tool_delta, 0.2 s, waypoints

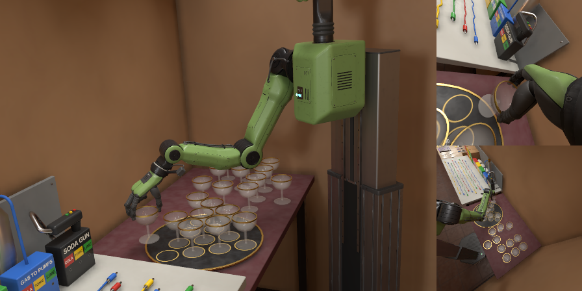R -290 620 1428, -9 98 16, -88 0 -47, 76, tips 15 3 125, 24 94 126, 6 94 125, -10 43 56. Base. Camera 774, -2 28 96, 100 8 0

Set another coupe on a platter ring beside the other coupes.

R545482495498501487486t500514500i500492500m500492499r500500500 B500500500
